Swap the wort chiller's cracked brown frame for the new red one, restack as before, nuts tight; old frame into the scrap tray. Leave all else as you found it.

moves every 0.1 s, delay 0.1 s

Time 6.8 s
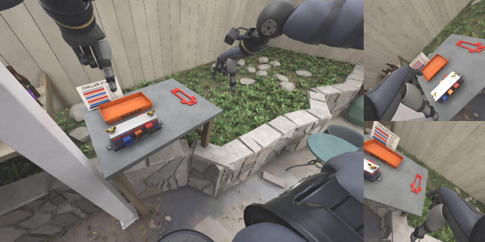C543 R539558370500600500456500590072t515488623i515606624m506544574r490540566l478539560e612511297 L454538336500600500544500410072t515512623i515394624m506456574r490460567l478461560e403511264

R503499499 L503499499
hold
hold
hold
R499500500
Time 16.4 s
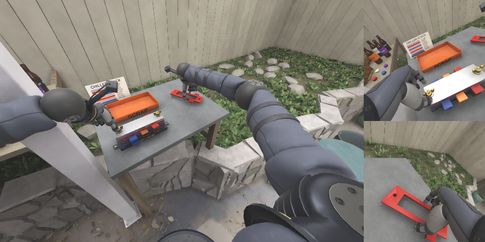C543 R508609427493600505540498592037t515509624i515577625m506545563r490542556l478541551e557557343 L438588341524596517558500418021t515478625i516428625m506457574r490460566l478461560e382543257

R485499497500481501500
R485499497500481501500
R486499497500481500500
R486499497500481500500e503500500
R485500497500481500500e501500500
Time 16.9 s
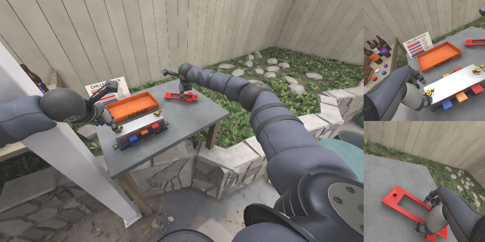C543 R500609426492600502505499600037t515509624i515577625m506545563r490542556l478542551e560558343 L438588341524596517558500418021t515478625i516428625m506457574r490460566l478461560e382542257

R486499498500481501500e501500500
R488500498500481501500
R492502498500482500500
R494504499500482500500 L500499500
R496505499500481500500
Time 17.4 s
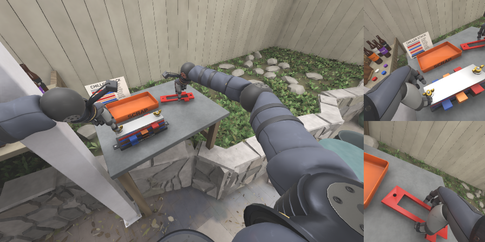C543 R494609425491600499470499596037t515509624i515577625m506545563r490542556l478542551e560560343 L438587341524596517558500418021t515478625i516428625m506457574r490460566l478461560e382542257

R498505499500481500500
R499504500500481500500
R500504500500482500500
R500504500500489501500
R500503500
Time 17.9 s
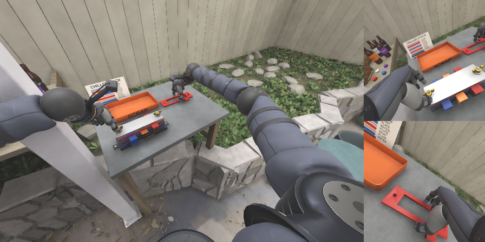C543 R493612425492600496443499582037t515509624i515577625m506545563r490542556l478542551e558563342 L438587341524596517558500418021t515478625i516428625m506457574r490460566l478461560e382542257

R500501500500499500500t499511500i502489499r500501500
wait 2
Rt500508500i501492499
R501500500t500503500i500497500
Rt500499500i500501500
R500498499t500498500i500502500
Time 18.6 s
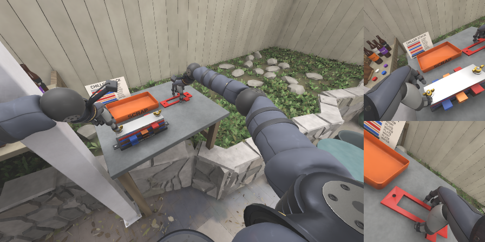C543 R493612425492600495442499582038t515509625i516578626m506545563r490543556l478542551e558563343 L438587341524596517558500418021t515478625i516428625m506457574r490460566l478461560e382542257

R499491496t500497500i500503500
R497483492t500496500i500504500
R493479479499500502500t500497500i499507500m500499505r500498503l500499504
R488478466498500503500t501500500m500498507r500499503l500499503e524489498
R487478460497500503500m500499507r500498507l501498505e525489496
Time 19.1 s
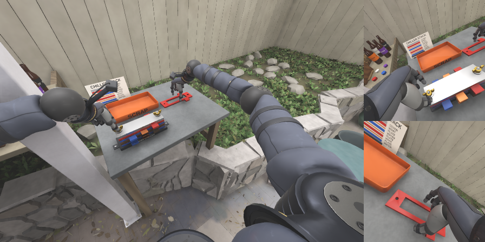C543 R491605418490599495442499582045t515504625i515585626m506544566r490542558l478541553e566560342 L438587341524596517558500418021t515478625i516428625m506457574r490460566l478461560e382542257

R486477457497500504500t500502500m500500506r500500504l500500503e522491496
R485477456497500504500r500500502l500500503e520491495
R485477456496500504500r500500502l500500502
R485477456496500504500m500500501
R485477457497499503500r500500502l501500502
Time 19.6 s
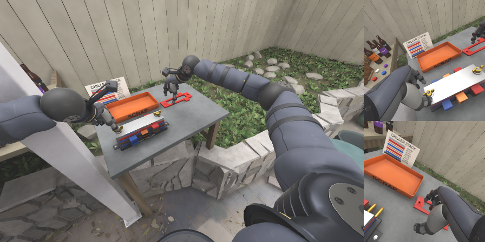C543 R483593395483598490443499582044t515506625i515587626m506543573r490541563l478540558e576555340 L438588341524596517558500418021t515478625i516428625m506457574r490460566l478461560e382543257

R484476457497499503500r500500502
R485477457496500504500l500500501
R486479459496500504500r500499501l500499501
R487483463497500503500e500491500 Le500501500
R491496475
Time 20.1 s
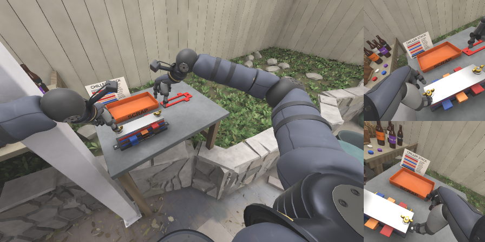C543 R475581372477596485443499582044t515506625i515587626m506543574r490540566l478539560e577551339 L438588341524596517558500418021t515478625i516428625m506457574r490460566l478461560e382543257

R495508487499499501500
R498508495
hold
hold
R500500500
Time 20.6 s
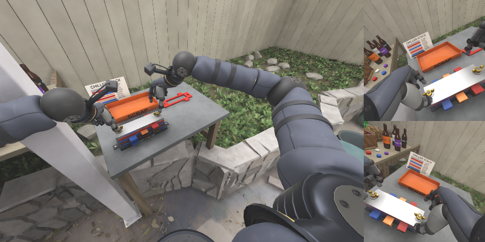C543 R473582366476596483442499581044t515506625i515587626m506543574r490540566l479539560e578552339 L438587341524596517558500418021t515478625i516428625m506457574r490460566l478461560e381543257

R500501500t500503500i500497500
R501505501t500511500i500489500
R501508501
R501509500t500510500i500490500
R500508500499501500500t500502500
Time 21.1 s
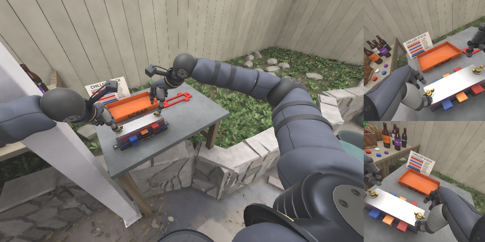C543 R474585366476596483442500581029t515516625i515577626m506543574r490540566l479539560e578553339 L438587341524596517558500418021t515478625i516428625m506457574r490460566l478461560e382543257

R500505500t500506499i501490498m500500499r500500499l500500499
R500502500500500500500t500501500i500498500m500500501r499500500l501500500
Rt500505499i500495499m500501500
Rt501513498i501488498m500500498r500501498l500501498
Rt500501500i500502500m500500501r500500501l500501500
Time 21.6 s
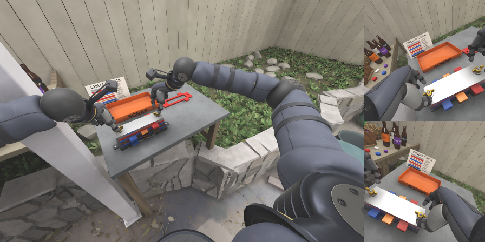C543 R474587366476596483442500582019t515522624i515569625m506544574r490540566l479539560e578554339 L438587341524596517558500418021t515478625i516428625m506457574r490460566l478461560e382543257

Rm500500501r500500501
Rl500499501
hold
hold
Rt500499500
hold
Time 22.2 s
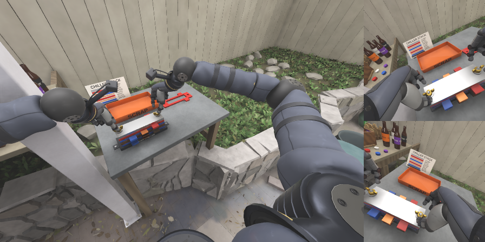C543 R474587366476596483442500582021t515521624i515572625m506543574r490540566l478539560e578554339 L438587341524596517558500418021t515478625i516428625m506457574r490460566l478461560e382543257

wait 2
R499502494 L499501495
R497503489 L498502490
R497505487500500499500 L497504487
R497507488 L497506487
R498510491 L498508492
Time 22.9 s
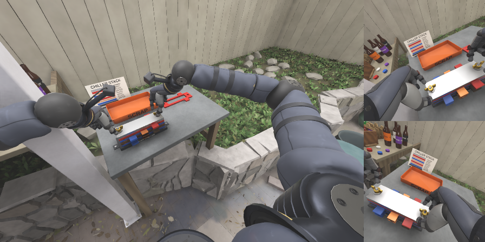C543 R473589362477596483442501582021t515521624i515572625m506543574r490540566l478539560e578555339 L437589336524596517558500418021t515478625i516428625m506457574r490460566l478461560e379544254

R500510496 L500509497
R503506495 L504506496
R506502492 L506502492
R507500491 L506500490501500500500
R506500491 L506500491i499502500
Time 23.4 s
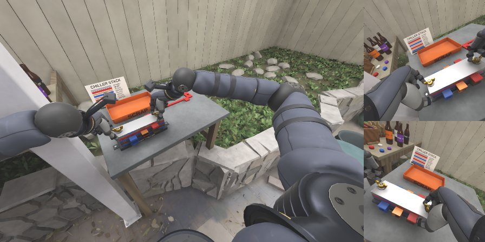C543 R474592358476596483442500582023t515521624i515576626m506543574r490540566l478539560e580556338 L439592333524596517558500418023t515478625i515424625m506457574r490460566l478461560e379545253

R505500493i500495500 L506500493
R505500495 L506500495i500505500
R507501496500500500500i500492499 L507501496i500507500
R509502496i500489499 L508502496i501508500e502497503
R511502497i500486498 L510501497i501508499
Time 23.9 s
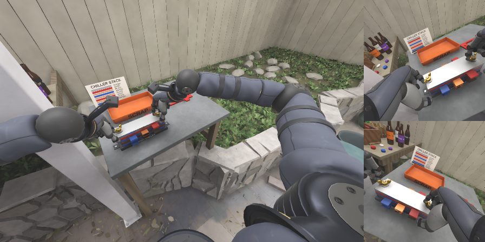C543 R477591356476596484442499582027t515521624i515583626m506543574r490540566l478539560e584556337 L442592331524596518558501419022t515478625i514425626m506457574r490460566l478461560e380545254

R512502498i500483498e510496496 L511500499i501507499
R510502499i500482498e507496497 Li501506499
R504500500i500490498 L504499500
Ri500494499
R501501501i499498500 Li500501500
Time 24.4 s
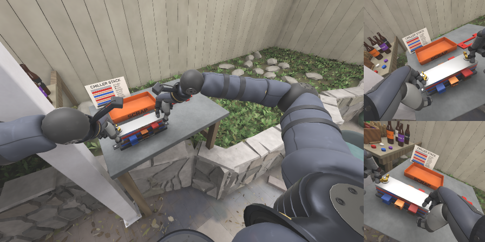C543 R479592356476596483442500582017t515521624i516564624m506543574r490540566l478539560e586555336 L444592331524596517558501418020t515478625i515431625m506457574r490460566l478461560e380544256

Ri499501501
Ri499503501 Li500499500
Ri499504500
Ri499505500 Li500499500
Ri499506501 Li500498500
Ri499507501
Ri499507501 Li500498500
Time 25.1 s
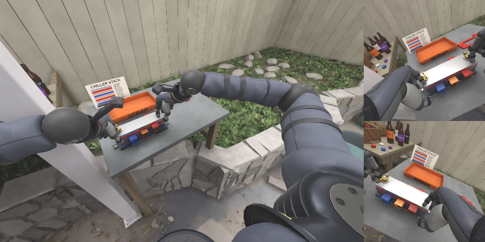C543 R479592356476596483442500582019t515521624i515568625m506544574r490540566l478539560e586555336 L444592331524596517558501418020t515478625i515430625m506457574r490460566l478461560e380544256

Ri499507500
Li500497501
Ri499505500
R501501502
R504501504 L504500503
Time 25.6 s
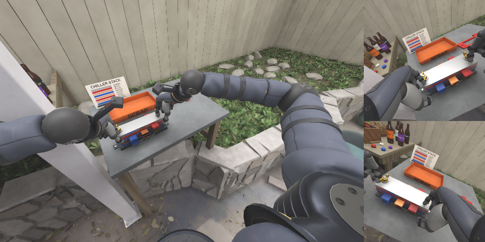C543 R479592356476596483442500582022t515521624i515573625m506544574r490540566l478539560e586555336 L444592331524596517558501418021t515478625i515429626m506457574r490460566l478461560e380544256

R508501507i499503501 L508501506i500497500
R510501512i499503501 L509500511
R509500515 L508500515
R504500517i499501500 L503499517i501497500
R498501518 L498499517
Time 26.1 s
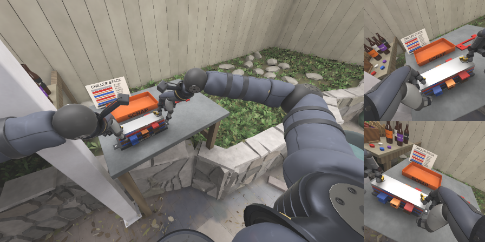C543 R483591360477596484442500581022t515521624i516573626m506543574r490540566l478539560e588555335 L447592335524596518558501419021t515478625i515429625m506457574r490460566l478461560e384544261

R490501515 L491500515
R485499509 L485501510
R483498502 L482500503
R483498496 L482500496i499496501e491498487
R486499490 L485500490
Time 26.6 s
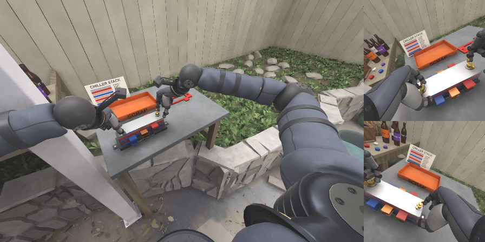C543 R477591364477596483443500582022t515521624i515573626m506543574r490540566l478539560e581555337 L442591339524596517558501418021t515478625i516427625m506457574r490460566l478461560e381544257

R490500486i500501500 L490500486i498498500
R496500483 L497501484
R502501482i500497499 L503501484i498502499
R509501486i501496499 L510500487i499504499
R514501490i501494499 L514500491i500506499
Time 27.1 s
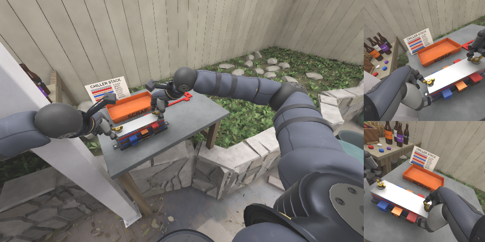C543 R475591357476596483443500582024t515521624i514577626m506543574r490540566l478539560e582556337 L440592332524596518558501418024t515478625i514422626m506457574r490460566l478461560e379545253

R516501496i501493499 L517501496i501507500
R517501503i500492499 L517500502i501507500
R515500510e513497494 L515500509i502508500
R513500515i500495500 L513499515i502507499
R507500518 L506499517i501502500
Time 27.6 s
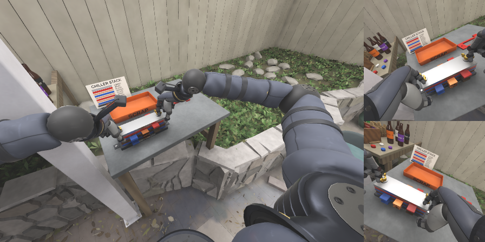C543 R482592358476596483442500581020t515521624i516570625m506543574r490540566l478539560e588556335 L447593333523596517558501419020t515478625i514429625m506457574r490460566l478461560e383545260

R500501518i499501501 L499499517
R491501516i498503501 L491500515i500496501
R486500511i498505501 L485500511i500495501
R484499504i498506501 L483500505i500493501
R483499498i499507500 L482500498
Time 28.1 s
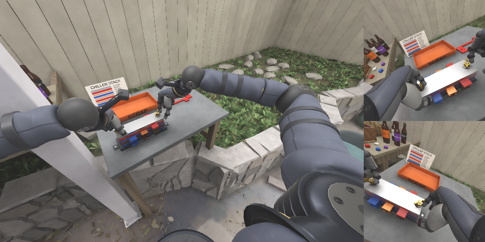C543 R479592365476596483442500582019t515521624i515568625m506543574r490540566l478539560e582556337 L444592339524596517558501418019t515478625i516432625m506457574r490460566l478461560e382546259

R485499491 L484500492i499493500e490498485
R488500486i500505500e493497503 L487501487e491497485
R495500483 L494501484i498497500
R501500482 L501500483
R508501485 L508500486i499503500
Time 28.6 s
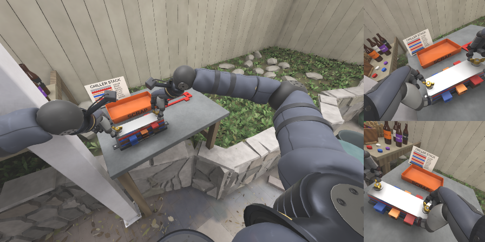C543 R474591359476596483443500582024t515521624i514577625m506544574r490540566l478539560e580554338 L439591334524596518558501418024t515478625i515422626m506457574r490460566l478461560e379544253

R514501490i501495500 L514501491i499505499
R517501496i501494500 L517501496i500507499
R517501502i501492500 L517500502i501508499
R515500509i500493499 L515500508i501508499
R513500514i499494499 L514499514i501507500
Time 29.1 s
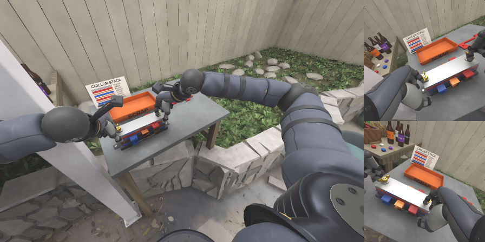C543 R481591357476596483442500581023t515521624i516574626m506543574r490540566l478539560e588555335 L445591332524596518558501419022t515478625i514426625m506457574r490460566l478461560e382544258

R508500518 L507499517i501503500
R502501519 L501499518
R493501516 L493500516e501497501
R486500512i499504501 L486500512i500496501
R483499505i499506501 L482500505i500494501
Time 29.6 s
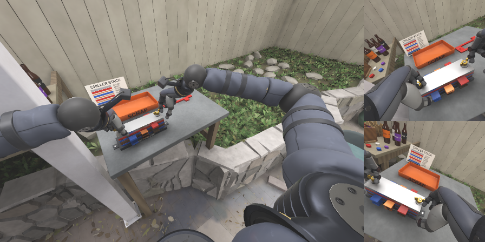C543 R480591364476596483442500582019t515521624i516566624m506543574r490540566l478539560e584555336 L445591339523596517558501418018t515478625i516433624m506457574r490460566l478461560e383543261

R483499499i499507501 L481500499i500493501
R484499492i499506501 L484500493i499493501
R487500487 L487500487
R494500484i500502500 L493501484
R500500482i501500500e503496499 L500501483i499500500
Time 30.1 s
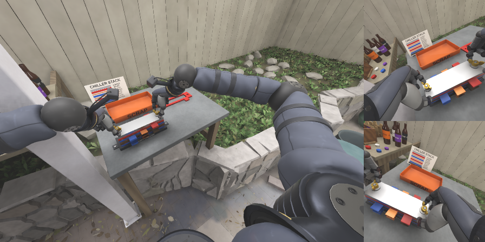C543 R474591361476596483443500582023t515521624i514576626m506543574r490540566l478539560e579555338 L439591336524596517558501418023t515478625i516424626m506457574r490460566l478461560e379544254

R507500484i501498499 L507501486i499502500
R513501488i501495499 L513500490i499504500
R516501495i501494499 L516500495i500506499
R517500501i501492499 L518500500i500508499
R516500508 L516500507i501509499e511496515
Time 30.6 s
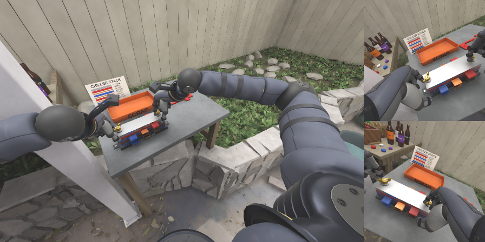C543 R479590356476596483442500582023t515521624i516576625m506543574r490540566l478539560e586554336 L444591331523596518558501419024t515478625i514423626m506457574r490460566l478461560e381544256

R514500513i499494500 L514500513i502508499
R509500518i499496500 L509499518
R503501519 L501499518i501501500
R494501517i499502500 L494500516i500498501
R487500513i498504501 L487500512i500495501
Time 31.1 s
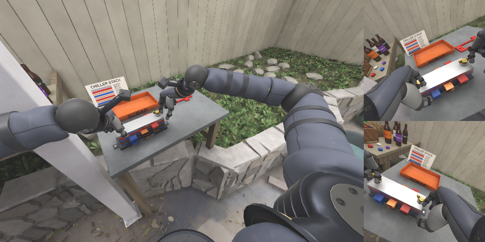C543 R482590363476596483442500582019t515521624i516566625m506543574r490540566l478539560e586555336 L447590338523596517558501418018t515478625i516434624m506457574r490460566l478461560e384544261

R483500506i498506501 L483500506i500493501
R483499499i499506501 L482500500i499493501
R484499493i500506500 L483500493i499493501
R487499488 L486501488i498494501
R492500485i500503500 L491501486e493496488
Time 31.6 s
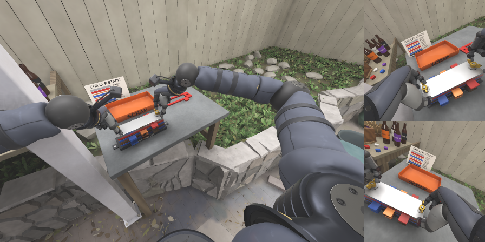C543 R475590363476596483443500582022t515521624i514573625m506543574r490540566l478539560e579555338 L439590338524596517558501418022t515478625i516427626m506457574r490460566l478461560e380545255

R497500485 L497500487i499499500e496495492
R501500489i501498500 L501499490i500502499e497499495
R504500492 L504500493i500506499
R504500495i501495500 L505500495i501507499
Li501507499
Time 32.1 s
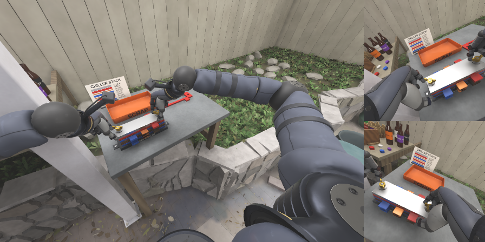C543 R475590358476596483442500582023t515521624i515575625m506543574r490540566l478539560e581555338 L439591333524596517558500418023t515478625i514424625m506457574r490460566l478461560e379544253

R498499504 L498498504
R494499511 L494498511i500501500
R497500519 L497500518
R503501523 L502502523i500497501
R505502517 L504502517i500496501
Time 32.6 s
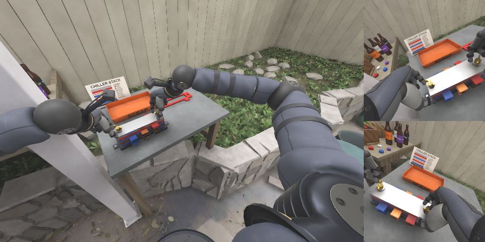C543 R474590363477596483442500582022t515521624i515573625m506543574r490540566l478539560e579555339 L438590338524596517558500418020t515478625i515430625m506457574r490460566l478461560e381544256

R503501507 L503501507500500500500
Li500499500
Li500501500
hold
L500500500
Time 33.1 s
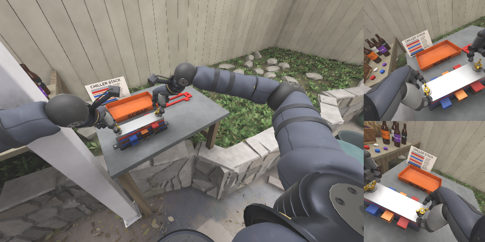C543 R475590366476596483442500582022t515521624i515573625m506543574r490540566l478539560e579555339 L439591341524596517558500418022t515479625i515427626m506457574r490460566l478461560e382545258

hold
Lt501499500
hold
hold
L496499494
